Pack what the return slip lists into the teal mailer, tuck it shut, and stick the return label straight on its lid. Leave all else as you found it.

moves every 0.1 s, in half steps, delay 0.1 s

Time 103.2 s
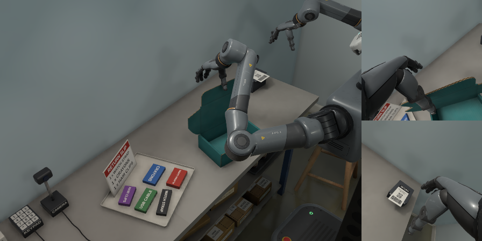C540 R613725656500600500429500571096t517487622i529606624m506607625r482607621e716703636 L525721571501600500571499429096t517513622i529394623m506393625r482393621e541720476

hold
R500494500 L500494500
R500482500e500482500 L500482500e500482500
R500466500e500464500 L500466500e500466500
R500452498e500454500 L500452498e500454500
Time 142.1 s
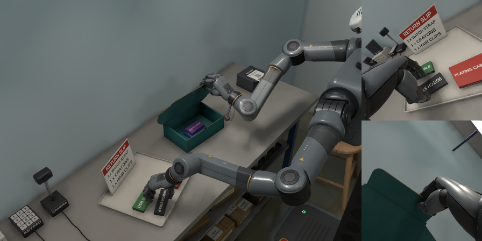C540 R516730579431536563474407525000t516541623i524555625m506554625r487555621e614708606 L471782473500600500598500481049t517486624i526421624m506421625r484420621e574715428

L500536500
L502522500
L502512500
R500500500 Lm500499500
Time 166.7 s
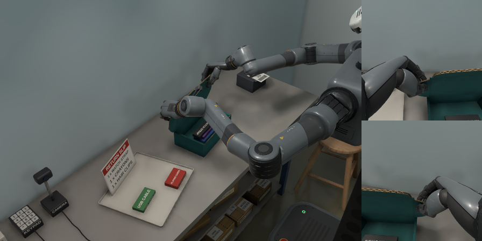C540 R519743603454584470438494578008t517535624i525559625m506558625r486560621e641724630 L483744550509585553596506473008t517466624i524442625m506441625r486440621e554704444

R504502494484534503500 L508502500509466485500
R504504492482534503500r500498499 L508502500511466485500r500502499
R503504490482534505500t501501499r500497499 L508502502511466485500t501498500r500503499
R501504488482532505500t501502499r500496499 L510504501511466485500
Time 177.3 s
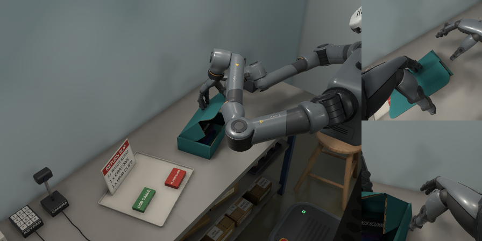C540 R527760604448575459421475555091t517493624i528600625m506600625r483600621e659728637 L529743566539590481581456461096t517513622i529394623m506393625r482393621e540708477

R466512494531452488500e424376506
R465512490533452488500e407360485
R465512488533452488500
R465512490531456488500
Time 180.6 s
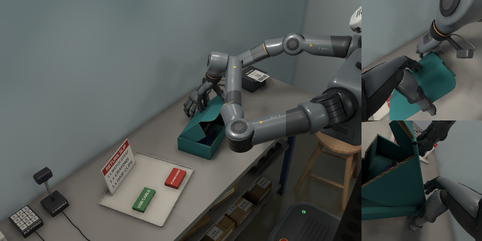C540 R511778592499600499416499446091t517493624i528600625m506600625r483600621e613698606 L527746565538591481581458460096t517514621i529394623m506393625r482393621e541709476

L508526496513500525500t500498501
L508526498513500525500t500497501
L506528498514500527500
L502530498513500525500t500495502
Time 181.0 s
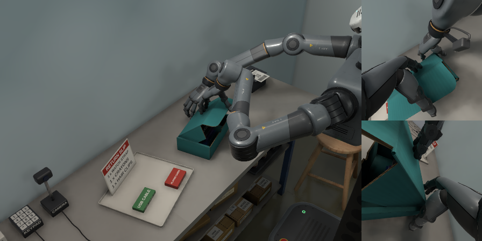C540 R511778592499600499416499446091t517493624i528600625m506600625r483600621e613698606 L528752565520597490588478457096t517516621i529394623m506393625r482393621e543711468

L498530502513500521500t500494502
L492530504511500519500
Ri500499500 L486526507507500514500t501491503
L482524509502500508500
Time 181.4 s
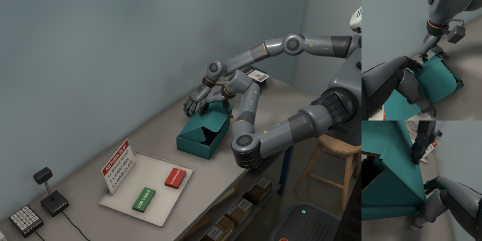C540 R511778593499600499416499446091t517493624i529601625m506600625r483600621e613698606 L528757565503600498590496456096t516517620i529394623m506393625r482393621e546715464

L479524511t501490504
L478524509t501489503
Ri500498500 L484518507t502489503
Lt502489504i500502501
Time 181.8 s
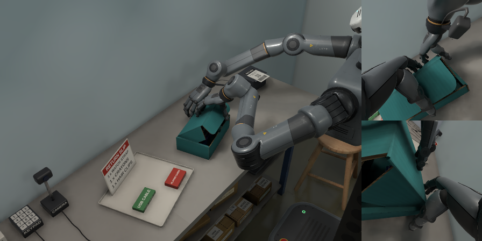C540 R511778593499600499415499447091t517493624i528600625m506600625r483600621e613698606 L524761567499600500590501456096t516515621i529393623m506392624r482393621e546717465

hold
Lm500501501
hold
L498508500498500494500t502495501i500503501m500502501
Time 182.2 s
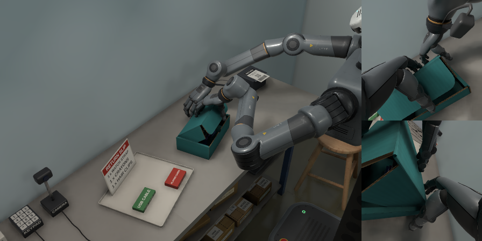C540 R511778593499600499415499447090t517493624i528599624m506600625r483600621e613698606 L523761567498600500590502455096t517510623i529393623m506392624r482393621e546717465

Ri500500501 L492510500495500490500
L486512503495500488500t502496501
L490512501493500488500t501496501m500502501
L498508498493500488500i500503501
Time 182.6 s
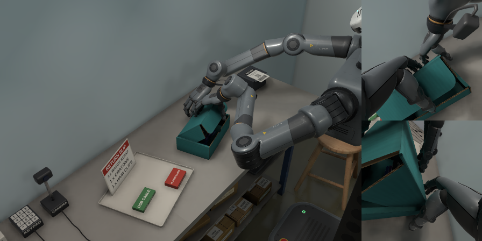C540 R511778593499600499415499447091t517493624i529601625m506600625r483600621e613698606 L522761568501600499589499455096t518511622i529393623m506392624r482393621e546717466

Ri500497501 L502508496493500488500
L502510496493498486500t500496501e494492508
Ri500497500 L500510498491498484500m500503501
L498508498489500483500i499505502m500504502
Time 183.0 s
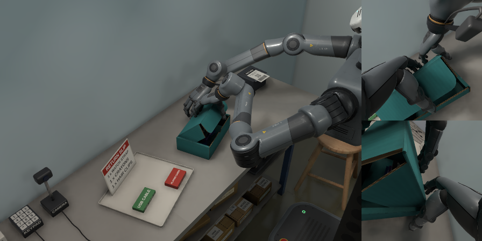C540 R511778592499600499415499447091t517493624i529601625m506600625r483600621e613698606 L522761567506600497589494455096t518513622i529392623m506391624r482392621e545715466

R500502500 L498510498491500484500m500505502
L500514498t500494502i499507502m500506502
Lr500502500
Lt500492502i499507502m500507502
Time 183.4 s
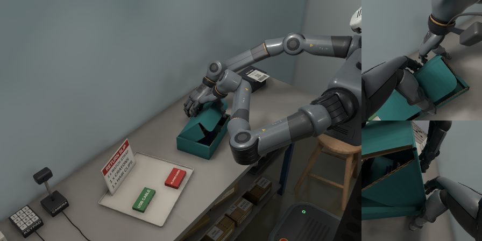C540 R511778592499600499416499446090t517493624i528599625m506600625r483600621e613698606 L522759568510599495589488455096t518515621i529392623m506390624r482392621e544714468

Lt500491503i499507502
Lt500490503i499508502m500507502r500501501
Lt500490503i499509503
Ri500501500 Lt500489503i499512504m500507502
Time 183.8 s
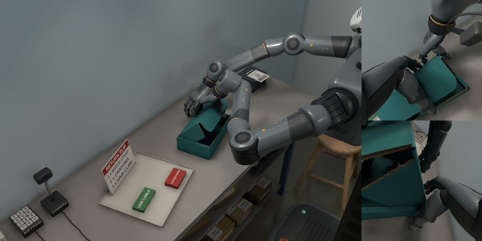C540 R511778592499600499416499446090t517493624i528599625m506600625r483600621e613698606 L522760568510599495589488455096t517515621i529393623m506391624r482393621e544714468

hold
Li499514503m500507502
Li499514503m500507502
Li499514503m500507502
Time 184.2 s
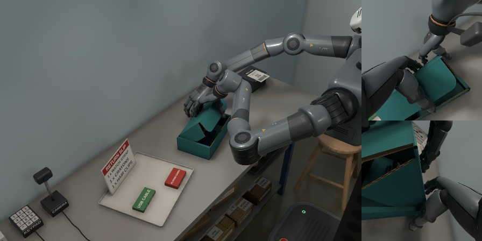C540 R511778592499600499416499446090t517493624i528599625m506600625r483600621e613698606 L522759568510599495589489455096t517512622i529394623m506392624r482393621e544714468

Lt500491502i499514503
Lr500499500
Lt500492502i499513503m500504502
hold
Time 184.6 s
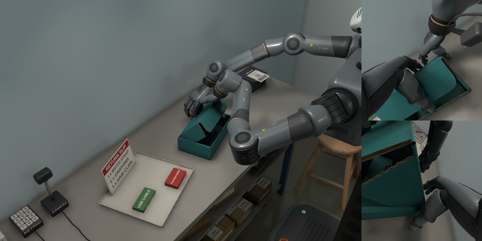C540 R511778592499600499416499446090t517493624i528599625m506600625r483600621e613698606 L522759568510599495589489455096t517511622i529396624m506395625r482393621e544714468

hold
Lm500503501
Lm500502501
Lt501493502
hold
Lt501493501m500501501
hold
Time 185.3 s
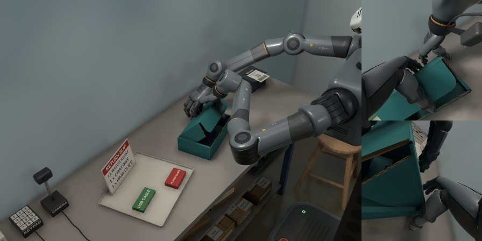C540 R511778592499600499416499446090t517493624i528599625m506600625r483600621e613698606 L522760568510599495589489455096t517511623i529398624m506395625r482393621e544714468

Lt500495501m500499500
Li499509502m500498500
Lt500497500m500497499
Lt500498500
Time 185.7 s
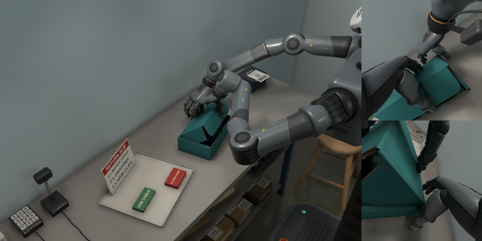C540 R511778592499600499416499446090t517493624i528599625m506600625r483600621e613698606 L522760567512599494588487455095t517510622i528400625m506396626r482393621e544715468

Lm500498499
hold
hold
hold
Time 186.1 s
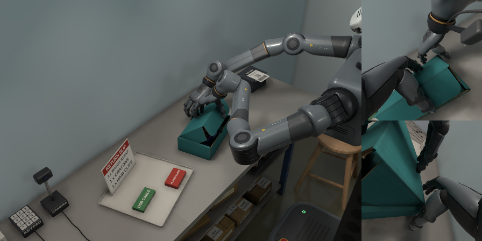C540 R511778592499600499416499446090t517493624i528599625m506600625r483600621e613698606 L522760567512599494588486455096t517511622i528401625m506393625r482393621e544715468

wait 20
Lt501497501
hold
Lt501496501
hold
hold
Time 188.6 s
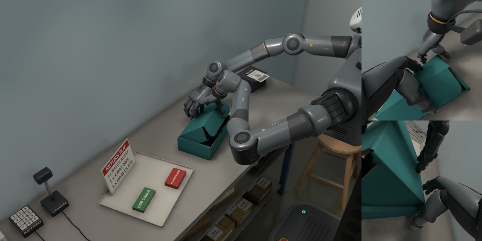C540 R511778592499600499416499446090t517493624i528599625m506600625r483600621e613698606 L522760567512599494588486455096t517513621i528401625m506393625r482393621e544715468

hold
Lt500497500
hold
hold
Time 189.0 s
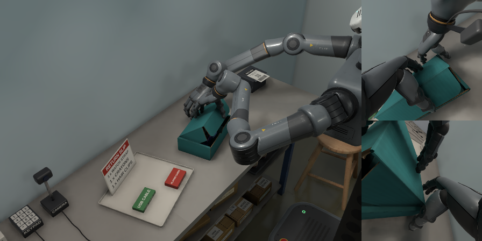C540 R511778592499600499416499446090t517493624i528599625m506600625r483600621e613698606 L522760567512599494588486455096t518511622i528401625m506393625r482393621e544715468

Lt500496501
hold
hold
hold
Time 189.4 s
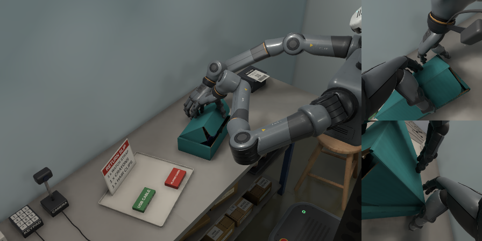C540 R511778592499600499416499446090t517493624i528599625m506600625r483600621e613698606 L522760567512599494588486455096t517512621i528401625m506393625r482393621e544715468

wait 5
Lt499495501
hold
Lt499492502i499511503m500505500r500503500
L502508496500500502500t499491502i499513503m500506500r500504500
L504506494502500508500r500504500
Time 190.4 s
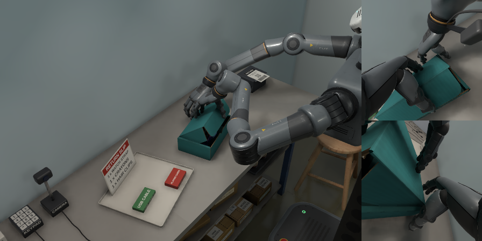C540 R511778592499600499416499446090t517493624i528599625m506600625r483600621e613698606 L522760567512599494588487455096t517511622i528401626m506395625r482395622e544715468

L504504494505500514500i499511502r500504499
L504502494507500516500t500492502i499507501r500499500
L502502496509500518500t501492502i500496499r500503500
L502504498511500521500t501488502m500502500r500505500
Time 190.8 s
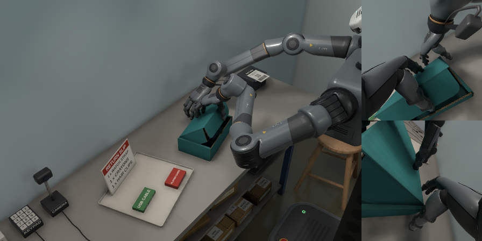C540 R511778592499600499416499446090t517493624i528599625m506600625r483600621e613698606 L522761566501600499589499455088t516508623i528408627m506398625r482397621e545715465

L502504500511500523500i501496499
L500506500511500523500r500503500
L500508500511500519500t501493501m500502500r500502500
L500508500509500516500t501493501i500501500r500502500
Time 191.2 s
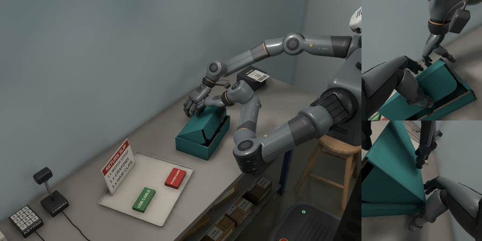C540 R511778592499600499416499446090t517493624i528600625m506600625r483600621e613698606 L522762566485599506588516455083t516501624i528402626m506400625r483403621e547718461

L498506500507500514500m500502500r500502500
L496504502507500512500
L498502502504500508500r500501500
hold
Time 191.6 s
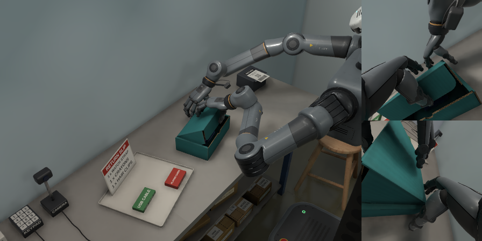C540 R511778592499600499416499446091t517493624i528600625m506600625r483600621e613698606 L522763566477597511586526456080t516499624i528403626m506402625r483405621e549720460

Lt501495500m500501500r500501500
hold
Lt501495500i500501500r500501500
Lt501494500m500501500r500502500
Li500502499m500502500
Lr500502500
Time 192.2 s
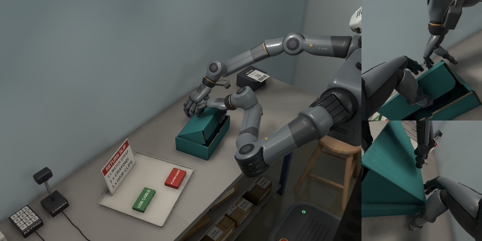C540 R511778592499600499416499446091t517493624i528600625m506600625r483600621e613698606 L522763566476596511586526456077t516497624i528404626m506403625r483406621e549720460

Lt501494500i500502499m500502500r500502500
Lt501493500i500502500m500503500r500503500
L498502500i500502500m500503500r500503500
L496508498t501493500i500503500m500503500r500503500
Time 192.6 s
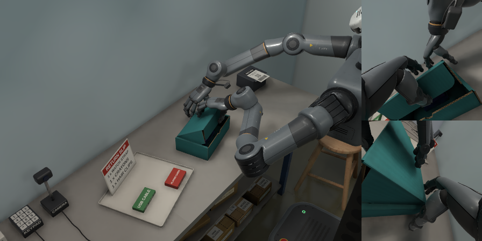C540 R511778592499600499416499446091t517493624i528600625m506600625r483600621e613698606 L522763566476596511586526456072t516495623i528407625m506406625r483409621e549720460

L496516498500502502500t501492500i500503500m500503500r500503500
L498522498500502498500t501491500i500504500m500503500r500503500
L498524500498500494500t500490500i500505500m500504500r500503500
L496524502496500492500t500490500i500505500m500504500r500503500e496500508
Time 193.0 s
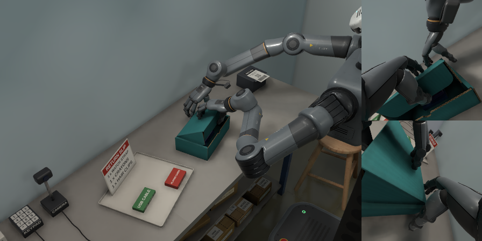C540 R511778592499600499416499446091t517493624i528600625m506600625r483600621e613698606 L522766566477597511585526455064t517490623i527410625m506410625r484413621e549721459

L496526500493500486500t500494500i500502500m500503500r500501500e495496510
L498524498489500479500r500501500e493492510
L500518498489500479500r500501500
hold
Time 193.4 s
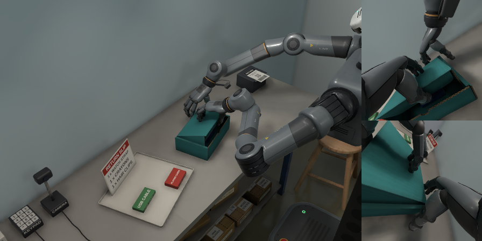C540 R511778592499600499415499447091t517493624i529601625m506600625r483600621e613698606 L522768566482598509587520454061t517489624i527413625m506411624r484415621e549720460

Ri500498501 Lt500495500m500503501r500501500
Lt500496500
hold
Lt500493500
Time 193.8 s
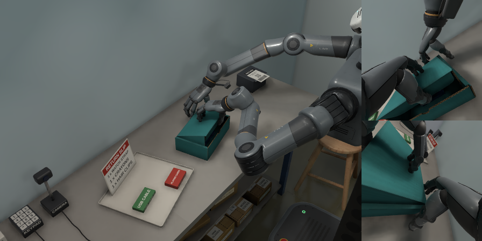C540 R511778592499600499415499447091t517493624i529601625m506600625r483600621e613698606 L522767566485599507587516454064t517491624i527412624m506409623r484415621e548719460

Ri500497501
Ri500496501
L500520496491500486500t500493500
Ri500496500 L504522492485500475500t500498500i500500501m500502501r500498500
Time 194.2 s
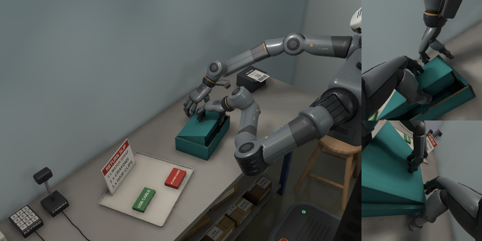C540 R511777592499600499415499447091t517493624i529601625m506600625r483600621e613698606 L522767566485599507587516454065t517492624i527412624m506409623r484415621e548719460

L507524490482500467500t500503500i500498500m500501501r500496500
Ri500497500 L509526487482500469500t500504500i500499500m500501501r500495500
L507524490485498475500t500501500m500503501
L508520492489498481500m500502501r500499500
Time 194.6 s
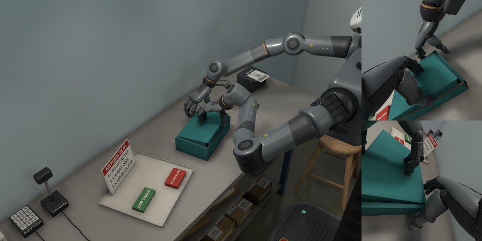C540 R511778592499600499416499446089t517493624i528598625m506600625r483600621e613698606 L525769564500600498588499453078t516500623i528407624m506404624r484410621e547718462

Ri500502500 L508512496493500486500t501494501i500504501m500503501r500499500
L508508496495500490500t500499500i500501500m500502501
Ri500502500 L506510498m500503501
L502512498i500499500
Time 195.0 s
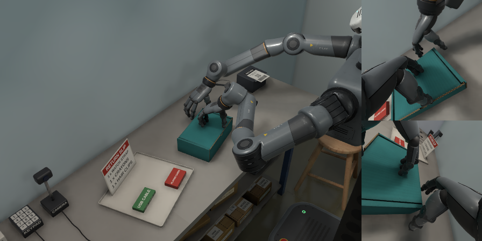C540 R511778592499600499416499446090t517493624i528599625m506600625r483600621e613698606 L526770563507600495588491454071t517496624i528410625m506407624r483409621e547717463

hold
Lm500502501
Li500498500
R498484504t500505500i500495500m500495500r501494500 L502504498m500503501
R499446510500500502500t500510500i499490500m500490500r501489500e509460522 L500488498i500498500
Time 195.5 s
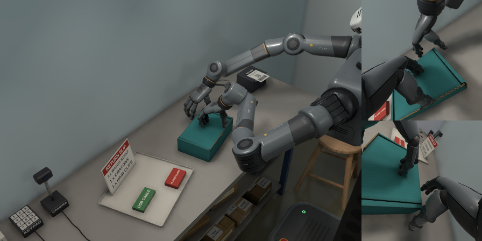C540 R511778592499600499416499446090t517493624i528600625m506600625r483600621e613698606 L526770563507600495588491454072t517497624i527410625m506408624r483409621e547717463

R509434520500506506500t500511500i499489500m500489500r501488500e525442547 L498472498500502498500t500496500i500505500m500506500r500505500
R536460528499514512500t500510500i499490500m500488500r501488500e550438575 L494460494504508502500t500490500i499511500m500509500r501511500
R558486531499520518500t500510500i499489500m500488500r501488500e567450588 L491460490508512504500t500489500i499511500m500512500r501512500
R572498534499522522500t500510500i499489500m500488500r501488500e581470592 L485468487512518507500t500489500i499511500m500512500r501512500
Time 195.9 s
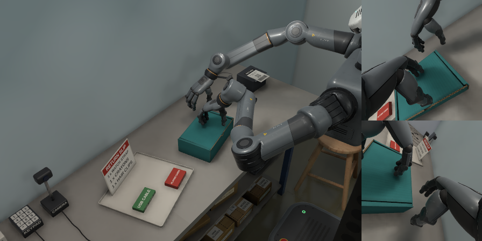C540 R514768596494600499413495450067t517505624i527587625m506588625r484586621e618687616 L525766562508600496587491452063t517494624i527414625m506414625r484414621e546714461

R586504539497526526500t500509500i499489500m500488500r501488500e599490595 L473482479521530513500t500490500i499512500m500512500r501512500
R599510545498530530500t500509500i499488500m500488500r501490500 L464494470529538516500t500491500i499512500m500513500r501512500
R605508546498532532500t500509500i499494500m500494500r500495500 L462496466533542516500t500491500i499513500m500512500r501512500
R607510548498532532500t500506500r500497500 L462494466533544516500t500490500i499506500m500506500r500505500
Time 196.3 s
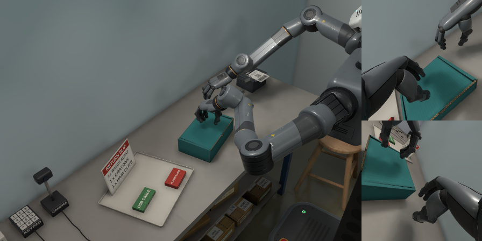C540 R530767605474597502408476469041t517516624i526573625m506573625r485572621e640684636 L519761558500600509575506435035t517481624i526429625m506430625r485429621e552706448

R605512550498532530500t500505499i500495499m500497499 L460494468531544518500t500495500r500505500
R603514550498532530500t500501500i500497500m500498500e632566527 L460498470531542518500t501492498i499506498m500504499
R603512550498532532500t500503499i500497499 L458500468533544516500t500498500i500503500m500502500
R601512548498532532500t500511498i500495499m500497499 L456498468533544516500t500496499i500503499m500502499e496470504
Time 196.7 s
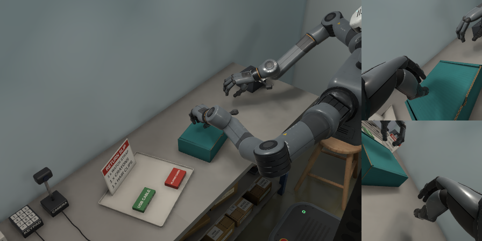C540 R552768617453588510412453492028t517523624i525567625m506568624r485569621e670698647 L511760552494594533548532418019t517472623i525437625m506437625r486437621e559697438

R601514548498534530500t500502500i500501500m500499500 L454494469533542518500t501489497i500505498m500503498e489492511
R601514548498534530500m500501500 L458498470533542516500t500499500i500499500m500499500
R601514546500532532500 L458498470533544516500t500497499i500501500m500501500
R601516546500532532500m500501500e557508487 L466500474527538515500t500494498i500504499m500502499
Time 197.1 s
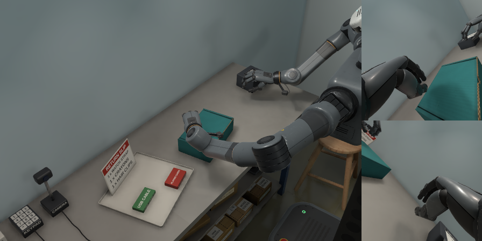C540 R573768628437574523427433513024t517527623i525567624m506567624r485569621e692704646 L502758546496583556516556419007t518464622i525442623m506440623r486438621e557695440

R599514547498532532500 L483500487514520507500t501490497i499506498m500503499
R599514549498532532500 Lt499505502i500496501m500498501
R601514550498534532500 Lt499509503
R584514541497528526500 L502498500500500500500
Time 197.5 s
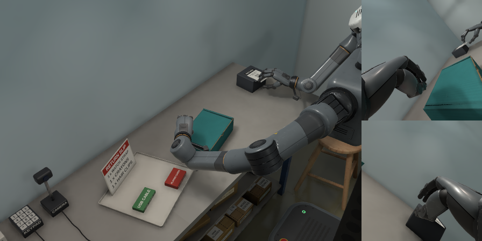C540 R594769639428557538450418529027t517525624i525568625m506568625r485569621e704706643 L497758542502575566498566425001t518460621i524444623m506441623r486438621e554701444

R545512522499516514500
R512508505
hold
R500506500
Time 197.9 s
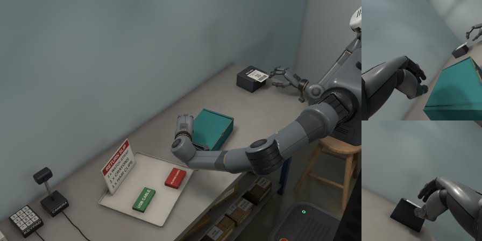C540 R605770645426548547466413535027t517525624i525568625m506568625r485569621e708708641 L497758542502575566498566425014t517468623i525438624m506438625r486438621e554701444

hold
hold
R502504500
R502506500 L502500498
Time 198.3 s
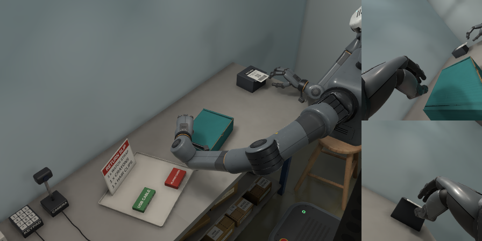C540 R605770645427549547465413535027t517525624i525568625m506568625r485569621e707708641 L497758542502575566498566425014t517468623i525438624m506438625r486438621e554701444

hold
hold
hold
hold
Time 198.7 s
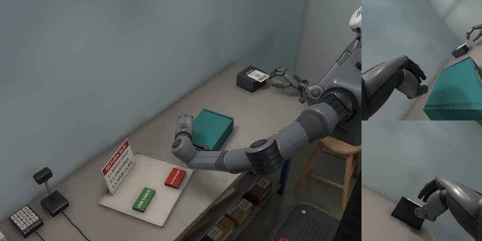C540 R605771645427549547465413535027t517525624i525568625m506568625r485569621e707709641 L498758542502575566498566425014t517468623i525438624m506438625r486438621e554701443

R496492504
R491486511500500498500
R483494519
R475506525
R471512528e476510507
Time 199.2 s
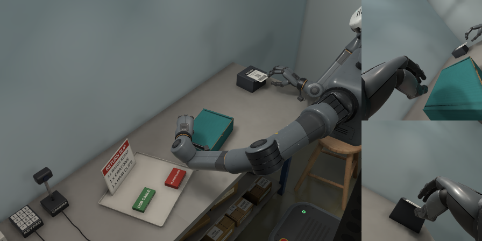C540 R603769647427549547464413535027t517525624i525568625m506568625r485569621e707708641 L498758542502575566498566425014t517468623i525438624m506438625r486438621e554701443

R473512528
R479510521
R487506515
R492502506
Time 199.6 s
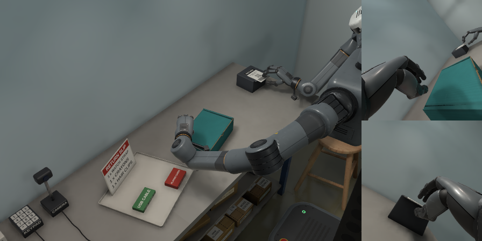C540 R598772653427549547464414535027t517525624i525568625m506568625r485569621e703710642 L498758542502575566498566425014t517468623i525438624m506438625r486438621e554701443

R498500502
hold
Rt500503500i500497500m500497500r500497500
Rt500505500i500495500m500495500r500495500
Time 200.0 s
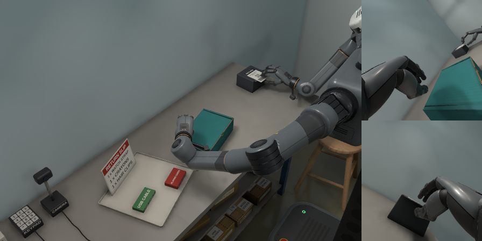C540 R597772654427549547464414535026t517525624i525568625m506568625r485568621e702710643 L498758542502575566498566425014t517468623i525438624m506438625r486438621e554701443

Rt500505500m500495500
Rt500505500i500495500m500495500r500495500
Rt500504500i500495500m500495500r500495500
Rt500504500i500495500m500495500r500495500
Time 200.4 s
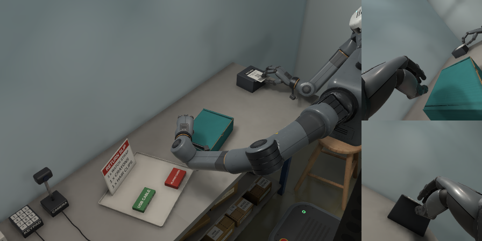C540 R597772654427549547464414535014t517531624i525562625m506562625r486563621e702710643 L498758542502575566498566425014t517468623i525438624m506438625r486438621e554701443

Rt500504500i499495500m500495500r500495500
Rt500505500i499495500m500495500r500495500
Rt500505500i499494500m500495500r500495500
Rt500505500i499494500m500497500r500495500
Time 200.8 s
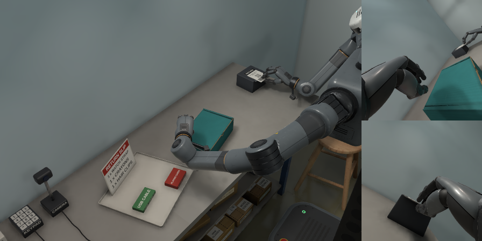C540 R597772654427549547464414535004t517536624i524556625m506556625r487556621e702710643 L498758542502575566498566425014t517468623i525438624m506438625r486438621e554701443

Rt500503499i500498499m500498499r501494500
Rt501509497i500496498m500497498r500498499
Rt501515494i500494496m500495497r500496498
Rt502516494i499493497
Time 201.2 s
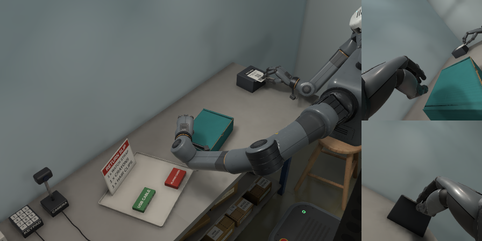C540 R597772654427549548464413535000t517538624i524553625m506555625r487554622e702710643 L498758542502575566498566425014t517468623i525438624m506438625r486438621e554701443

Ri499492497m500494498r500497499
Ri499491497m500494497r500496498
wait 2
R500496500r500497499
R502484498
